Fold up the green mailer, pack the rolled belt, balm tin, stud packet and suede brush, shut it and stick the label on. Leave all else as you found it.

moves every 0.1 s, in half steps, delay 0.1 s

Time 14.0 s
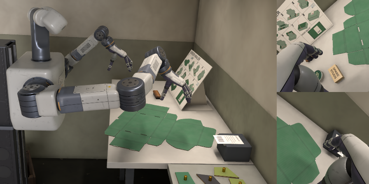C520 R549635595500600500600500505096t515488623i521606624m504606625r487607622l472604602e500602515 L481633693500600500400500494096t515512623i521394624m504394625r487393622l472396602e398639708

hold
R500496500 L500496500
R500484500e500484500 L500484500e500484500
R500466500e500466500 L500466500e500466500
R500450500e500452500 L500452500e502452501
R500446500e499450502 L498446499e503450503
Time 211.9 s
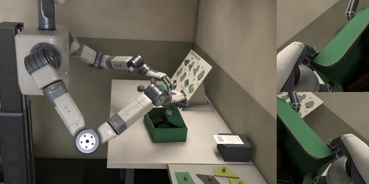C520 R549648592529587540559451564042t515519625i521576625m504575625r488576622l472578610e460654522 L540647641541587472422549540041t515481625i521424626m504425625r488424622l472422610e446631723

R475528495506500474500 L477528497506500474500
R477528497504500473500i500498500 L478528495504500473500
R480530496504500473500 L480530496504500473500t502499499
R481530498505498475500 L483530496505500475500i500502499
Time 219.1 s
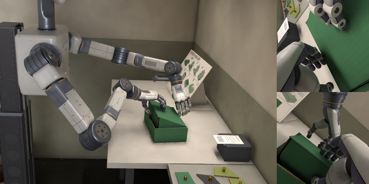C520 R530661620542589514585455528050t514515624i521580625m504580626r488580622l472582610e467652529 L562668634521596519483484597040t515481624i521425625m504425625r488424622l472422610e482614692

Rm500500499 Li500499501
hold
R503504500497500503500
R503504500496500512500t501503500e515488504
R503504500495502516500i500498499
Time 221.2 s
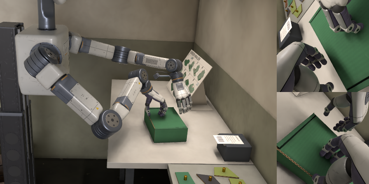C520 R529666619497600500595503531044t515519624i521577625m504580625r488574622l472576610e477645539 L563663636521596519483484597040t515481624i522426626m504425625r488424622l472422610e482612693

R500500500i500502501e507494498 L451468563
R500496500m499499501 L437476567e450490586
R500494500 L433478569e447486583
R503490500 L432476571
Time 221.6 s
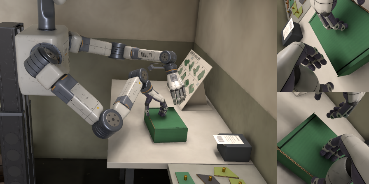C520 R529666619497600499595503531050t515514624i521579626m504579625r488580622l472582610e478644539 L554656648521596519483484597041t515481624i521425626m504425625r488424622l472422610e475610707

R503486500 L433476569
R503478500 L447480555
R502466501 L472490528
R502458501m501500499
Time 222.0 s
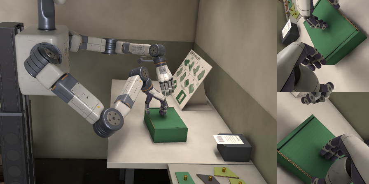C520 R529663619497600499595503531051t515514624i521580626m503579626r488580622l472582610e478643539 L541652661522596519483485597041t515481624i521425626m504425625r488424622l472422610e463608722

R501458498
R500468500
R500482500m500501500
R499494502
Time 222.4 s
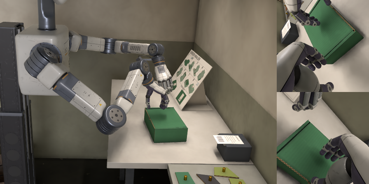C520 R529655619497600499595503531051t515514624i521580626m504579625r488580622l472582610e481640540 L540651662521596519483484597041t515481624i521425626m504425625r488424622l472422610e463608723

hold
hold
R527504467503504484500t500506500i500494499m500495500r500495500l500496500 L496502473501488514500
R550506435506510464500t500504500i500497499m500499500l500495500 L490502446501476527500
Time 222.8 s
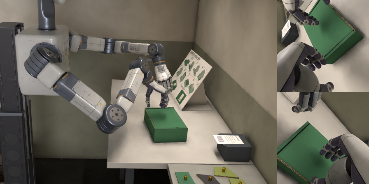C520 R529654619497600499595503531051t515514624i521580626m504580625r488580622l472582610e481639541 L540651662521596519483484597041t515481624i521425626m504425625r488424622l472422610e463608723

R565510414508512455500t501518498i500491499m500496500r500495500l500495500 L488502426501470534500
R565512414510512454500t500504500i500496500m500496500r500495500l500497500 L489502429501472534500
R567514415509512451500t500503500i500496500r500495500l500496500 L490502456501482524500
R565518421509512451500t499498501i500497500m500496500e447520426 L494502485501492508500
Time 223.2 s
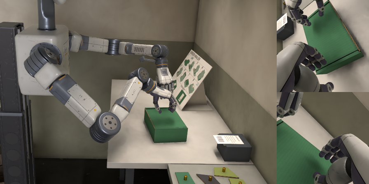C520 R542656605524597503594476523033t516526623i521572625m504575625r488574622l472576610e475643526 L537652650497598521470479593041t515481624i521425626m504425625r488424622l472422610e471608714

R566520419509512451500i500500501m499500500l501497500 L499498502500498500500
R566520419509512451500t501517496i500492499m500496499
R567522418509512451500t500501500i500499500m500497500 L501500498
R567522418510512454500t501512497i500493498m500496499
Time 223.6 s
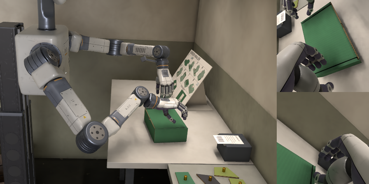C520 R556658589555583506582445514030t515526624i521570625m504572625r488570622l473573610e464647514 L536652648492597521467478592041t515481624i521425626m504425625r488424622l472422610e473608712

R567524421509510458500t499491502i500503501m500499501e463528501
R570524423507508467500e478522511
R574526426502506478500e497510513
R570526430502504488500e510500513
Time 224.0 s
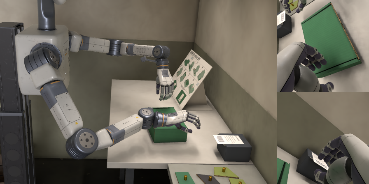C520 R571662573577564505564423505026t515528624i521568625m504569625r488570622l473572610e457652513 L536652648492597521467478592041t515481624i521425626m504425625r488424622l472422610e473608712

R547516456501502496500e511496509
hold
hold
R498498499
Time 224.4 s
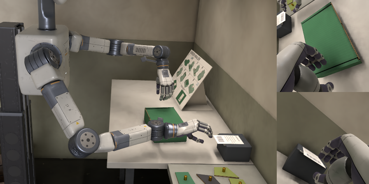C520 R581666563579561505560420504030t514524624i521569626m504569625r488570622l473572610e458652515 L537652648492597521467477592041t515481624i521425626m504425625r488424622l472422610e473608712

hold
R511502499
R530506501
R546508501
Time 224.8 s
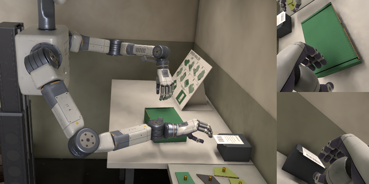C520 R581666563579561505560420504030t514524624i521569626m504569625r488570622l473572610e458652515 L536652648492597521467478592041t515481624i521425626m504425625r488424622l472422610e473608712

R547510502
R544508500
R536502501
R526498500
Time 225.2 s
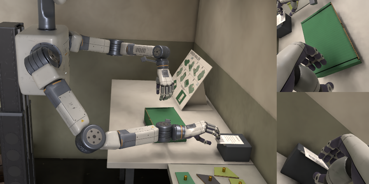C520 R590668563579561505561420504030t514524624i521569626m504569625r488570622l473572610e464651522 L537652648492597521467477592041t515481624i521425626m504425625r488424622l472422610e473608712

R512500502
hold
R500500500
hold
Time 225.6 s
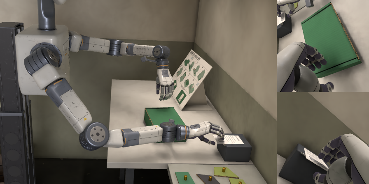C520 R593668563579561505560420504030t514524624i521569626m504569625r488570622l473572610e466650524 L536652648492597521467478592041t515481624i521425626m504425625r488424622l472422610e473608712

hold
hold
hold
R500498500
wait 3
Rt501505500i500494500m500495500r500495500l500496500
hold
Rt500505500i500494500m500495500r500495500l500496500
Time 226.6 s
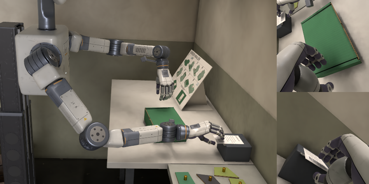C520 R593667563579561504560420504029t515525624i521569626m504569625r488569622l473572610e466650524 L536652648492597521467478592041t515481624i521425626m504425625r488424622l472422610e473608712

Rt500504500i500494500m500495500r500495500l500495500
Rt500504500i500494500m500495500r500495500l500494500
Rt500504500i500494500m500495500r500495500l500494499
Rt500504500i500493500m500494500r500494500l500494499
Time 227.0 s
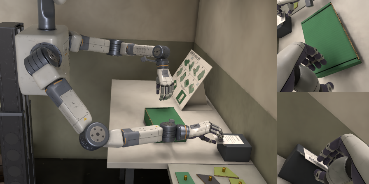C520 R593667563579561504560420504015t515531624i521560626m504562626r488562622l473565610e466650524 L536652648492597521467478592041t515481624i521425626m504425625r488424622l472422610e473608712

Rt500504500i500493500m500494500r500495500l500494500
Rt500504500i500493499m500494500r500494500
Rt500505500i500497499m500494500r500494500l500496500
Rt500501500i500496499m500499500r500492500l500493500
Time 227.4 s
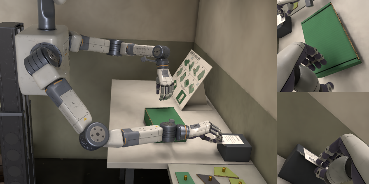C520 R593667563580560505560420504005t515535625i521554626m504555626r488556622l472558609e466650524 L536652648492597521467478592041t515481624i521425626m504425625r488424622l472422610e473608712

Rt500505498i500495499m500499499r500493500l500492500
Rt501507497m500499498
Rt501508497i499494498m500497498r500498499
Rt501508498m500498499r500497499
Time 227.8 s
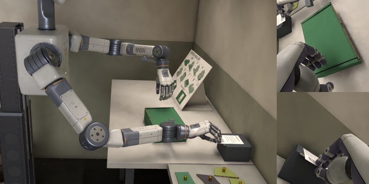C520 R593667563580560504560420504002t515535624i522552626m504553625r487549623l472550610e466650524 L536652648492597521467478592041t515481624i521425626m504425625r488424622l472422610e473608712

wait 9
Ri500496499m500499500r501496498
hold
hold
hold
hold
hold
R504496498
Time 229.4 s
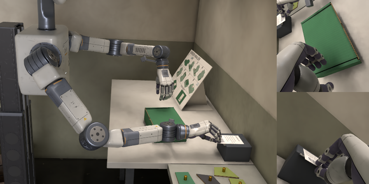C520 R593667563580560504560420504001t515535625i521551626m504552625r487549623l472549609e466650524 L536652648492597521467478592041t515481624i521425626m504425625r488424622l472422610e473608712

R507486498
R511476499
R516470500
R520468501e521478494
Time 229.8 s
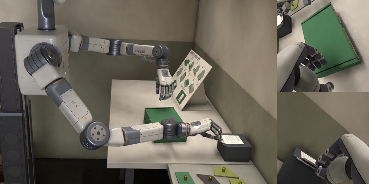C520 R594663563580560505560420504000t515537624i521549625m504551625r487547622l472549609e467649523 L536652648493597521467478592041t515481624i521425626m504425625r488424622l472422610e473608712

R523464501i500499500e523474493
R520460501i500498500r500499499e523474493
R520458501t500505499
R520458501m500499500
